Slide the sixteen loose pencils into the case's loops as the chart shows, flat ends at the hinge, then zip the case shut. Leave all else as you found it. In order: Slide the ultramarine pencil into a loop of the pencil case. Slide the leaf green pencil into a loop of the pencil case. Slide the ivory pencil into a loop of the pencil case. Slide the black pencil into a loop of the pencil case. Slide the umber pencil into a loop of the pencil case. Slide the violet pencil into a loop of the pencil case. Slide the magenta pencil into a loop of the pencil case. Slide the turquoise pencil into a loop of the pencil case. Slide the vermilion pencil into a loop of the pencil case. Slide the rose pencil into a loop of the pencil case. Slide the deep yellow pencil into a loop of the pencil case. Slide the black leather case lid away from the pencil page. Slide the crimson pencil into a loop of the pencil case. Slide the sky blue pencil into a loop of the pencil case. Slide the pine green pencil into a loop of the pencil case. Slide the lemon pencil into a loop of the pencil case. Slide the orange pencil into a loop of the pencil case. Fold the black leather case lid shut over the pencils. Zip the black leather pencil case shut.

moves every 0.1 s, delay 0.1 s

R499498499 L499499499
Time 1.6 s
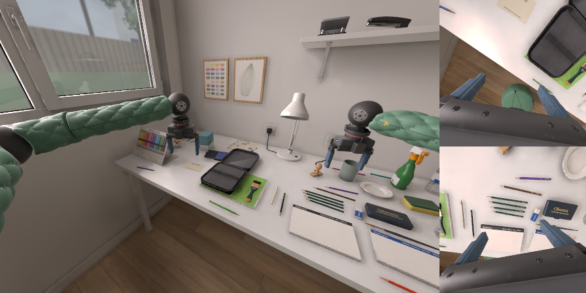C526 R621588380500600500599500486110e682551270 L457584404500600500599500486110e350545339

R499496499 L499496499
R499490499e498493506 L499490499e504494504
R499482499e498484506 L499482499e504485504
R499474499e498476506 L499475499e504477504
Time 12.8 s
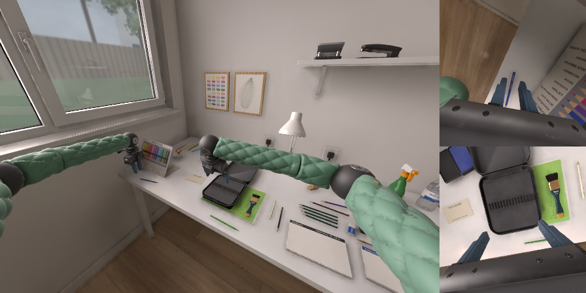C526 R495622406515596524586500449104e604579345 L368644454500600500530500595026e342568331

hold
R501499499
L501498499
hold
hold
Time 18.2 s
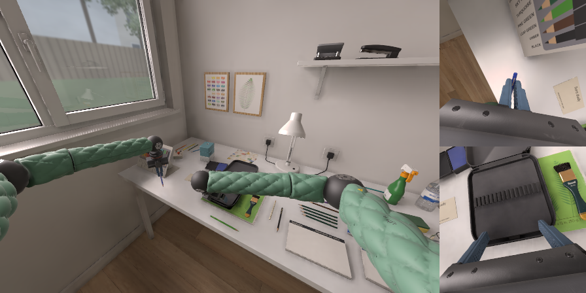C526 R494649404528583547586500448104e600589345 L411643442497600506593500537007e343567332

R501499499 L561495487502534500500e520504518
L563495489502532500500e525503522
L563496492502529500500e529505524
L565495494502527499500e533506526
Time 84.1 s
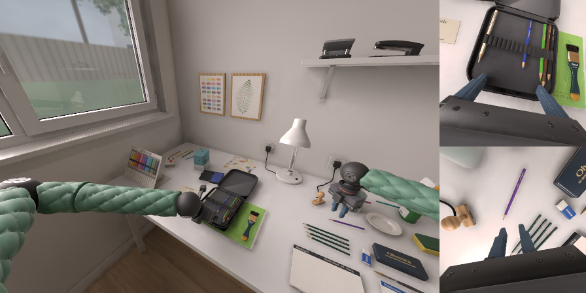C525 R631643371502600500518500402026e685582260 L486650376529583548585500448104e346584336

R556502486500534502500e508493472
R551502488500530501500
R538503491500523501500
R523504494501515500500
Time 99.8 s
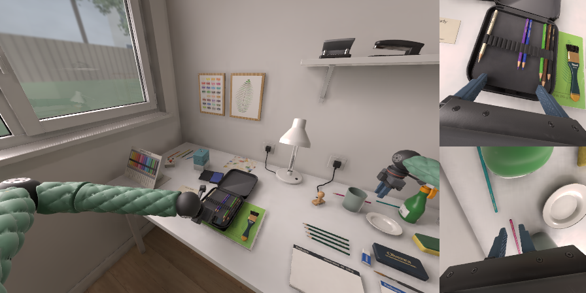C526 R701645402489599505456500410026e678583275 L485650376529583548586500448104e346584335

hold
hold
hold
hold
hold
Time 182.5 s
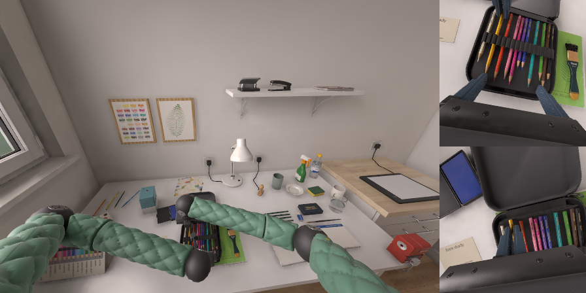C526 R458687390497597525599501511006e578634332 L476688353494583556599500511104e359612334

hold
hold
R501498498
hold
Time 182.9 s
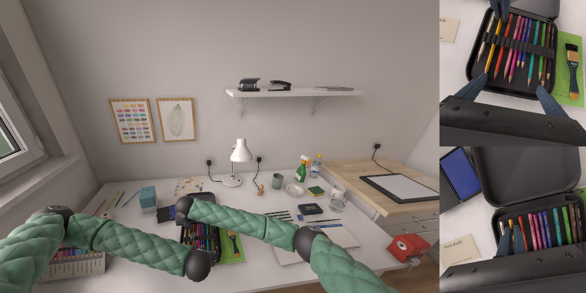C526 R458687388497597525599500511006e578634331 L476688353494583556599500511104e359612334

R501498499500500500500
hold
hold
hold
R501499499500500500500
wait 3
R501498499501500500510
hold
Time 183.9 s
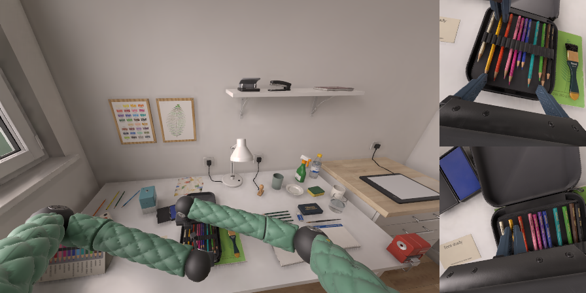C526 R458687388497597524599501510006e578635331 L476688353494583556599500511104e359612335

hold
hold
L499508500499500500460
R500492499500499500500 L499502500499500500460
R501482499500499500540 L498494500499500500460
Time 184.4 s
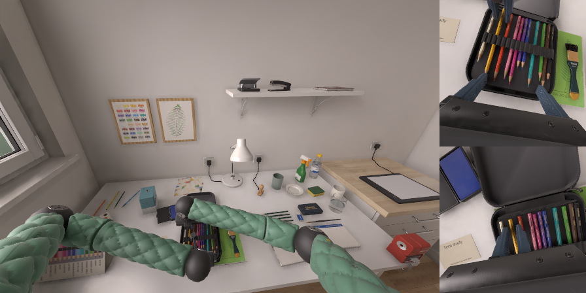C526 R458687388497597525599500510016e578635332 L476688353494583556599500511104e359612335

R508473499500500500540 L492483501
R517469500500500500540 L486473501500501500500e481479494
R523474501500500500540 L481477500500502500500e477477490
R522485501500500500528 L481487499500502500460e477483487
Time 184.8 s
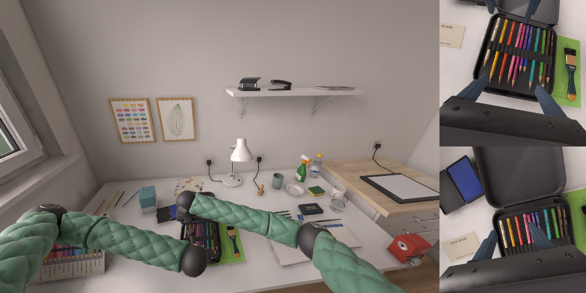C526 R462677388497597525599500511076e582631332 L473682353494583555599500511087e355608332

R523493501 L480495500500502500468e477486485
R525495502 L480498502499502500500
R534493499 L475499509498505500500
R545489494501500500500e540494491 L469499518497510499500
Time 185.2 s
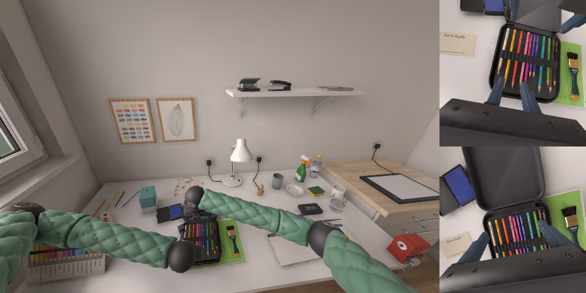C526 R471673389497597525599500511104e591629331 L464679354496584554600499508034e345601326

R544486484e541494489 L471497531494516499500
R533484473501500500500e532497489 L479495544492521500500
R512485460e516502491 L490495554491524500500
R493485451501500500500e499506496 L499496557491525500500
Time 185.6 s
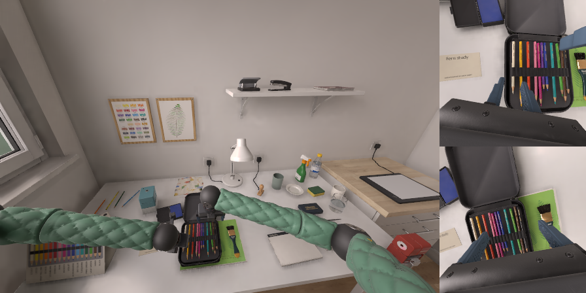C526 R488668383497596526599500511104e608627327 L453678367508588547599499486034e332588317

R479487449e486508501 L507495557491526501500
R473489451e477510504 L511495557491526502500
R476491463e477508505 L512495556491525503500
R482493473500500500500 L512495556491525504500
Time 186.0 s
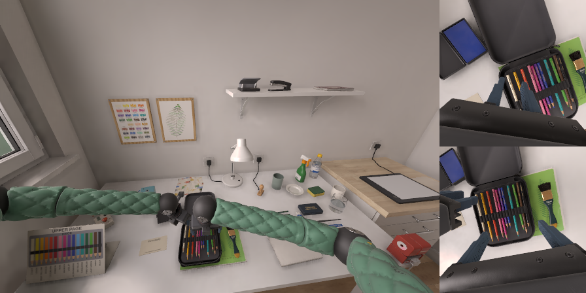C526 R481663363497596527599500511104e605630326 L454677391521593529587496451034e337578325

R491495486 L512494554492525505500
R497498493 L511494554493525506500
L511494555494525506500e550501540
L510495555494525507500e556504540
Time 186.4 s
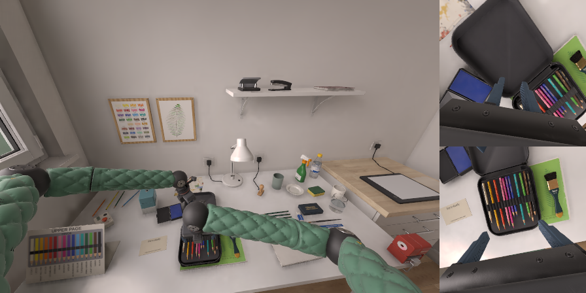C526 R476661355497596528599500511104e600631327 L459675416521597509563493423034e353575340

L509494557494525508500e563507540
L508495555495524508500e566508537
L508497552497523507500e567509533
L507500546498521507500e567512529
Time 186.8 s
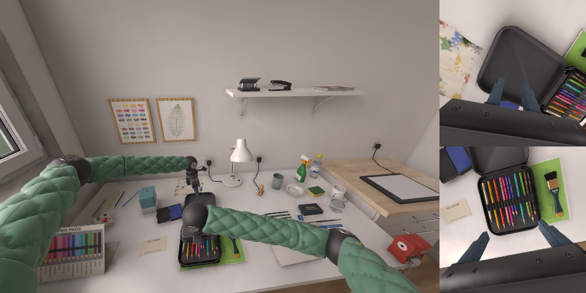C526 R476661355497596527599500511104e600632326 L462674440512599493533489406034e376575355

L504504533499515506500
L502510518500509504500
L499510506
L500505501
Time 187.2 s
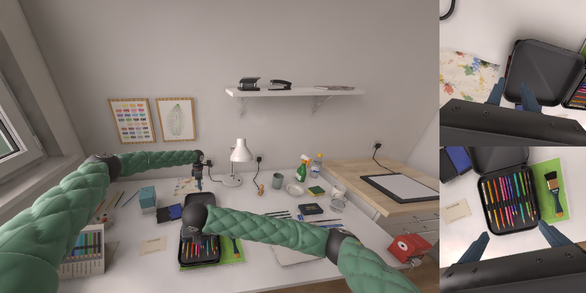C526 R475661354497596527599500511104e599632326 L464676455503599488512488401034e393578362

L500500499501500501500
R501499499
L501498498500500501500
hold
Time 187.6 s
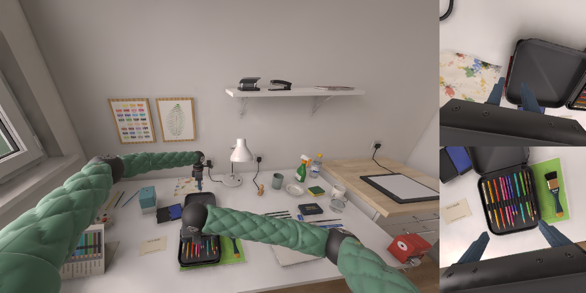C526 R475661355497596527599500511104e599632326 L464678456502599489511489401034e395579363

L501499499
L500503499
L500510499
L500517499
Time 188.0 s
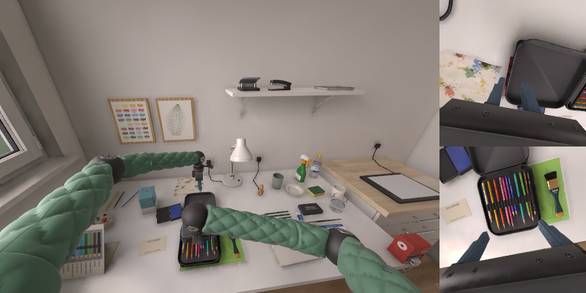C526 R475661355497596527599500511104e599632326 L464678456501599489511488401034e395579363

L501522498
L501522498
L501517499e519516502
L501513499e519513503
